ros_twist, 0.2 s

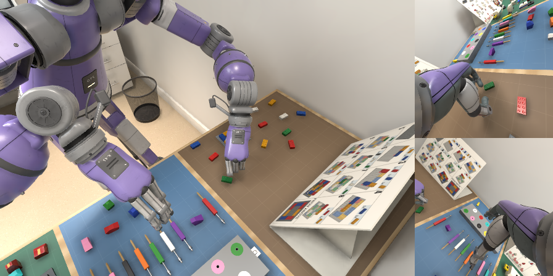R 419 -206 226, 0 0 -100, 100 0 0, 96, tips 15 -12 123, 21 106 124, 4 106 125, -13 107 122. L 474 69 34, 0 0 -100, -41 91 1, 16, tips 17 -25 106, 17 -69 108, 7 -44 74, -10 -40 66. Base. Camera 658 -331 655, -37 55 -75, 85 52 -4

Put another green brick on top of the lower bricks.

right_twist: {linear: {x: 0.000, y: 0.000, z: 0.000}, angular: {x: 0.00, y: 0.00, z: 0.00}}
right_gripper: {position: 0.096}
right_thumb: {thumb_x: 0.000, thumb_y: 0.000, thumb_z: 0.000}
right_index: {index_x: 0.000, index_y: 0.000, index_z: 0.000}
right_middle: {middle_x: 0.000, middle_y: 0.000, middle_z: 0.000}
right_ring: {ring_x: 0.000, ring_y: 0.000, ring_z: 0.000}
left_twist: {linear: {x: 0.019, y: -0.101, z: -0.079}, angular: {x: -0.03, y: 0.00, z: -0.46}}
left_gripper: {position: 0.016}
left_thumb: {thumb_x: 0.000, thumb_y: 0.000, thumb_z: 0.000}
left_index: {index_x: 0.000, index_y: 0.000, index_z: 0.000}
left_middle: {middle_x: 0.000, middle_y: 0.000, middle_z: 0.000}
left_ring: {ring_x: 0.000, ring_y: 0.000, ring_z: 0.000}
cmd_vel: {linear: {x: 0.000, y: 0.000}, angular: {z: 0.00}}
